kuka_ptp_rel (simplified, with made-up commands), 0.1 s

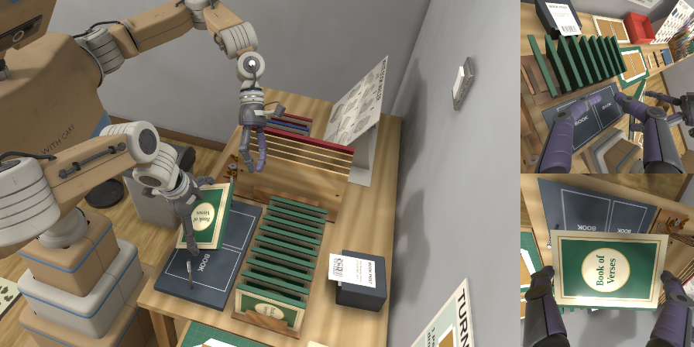R joints 114 1 -106 93 -53 8 90, 413 47 212, 20 36 -91, -17 93 33, 126, tips 0 -84 140, 0 85 139. L joints 115 52 -110 104 -40 19 -127, 484 187 272, 32 -63 -71, -28 -78 56, 18, tips 0 18 146, 0 -17 146. Torso joints 508. Base. Camera 680 -473 914, -19 69 -69, 94 32 6

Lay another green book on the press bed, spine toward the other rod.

R: PTP_REL {A1 -1.45, A2 -0.50, A3 1.56, A4 -1.88, A5 -2.37, A6 0.62, A7 7.60}
L: PTP_REL {A1 -0.57, A2 -2.09, A3 -1.25, A4 -0.90, A5 -1.30, A6 -4.93, A7 0.49}
L: GRIP(19.8)
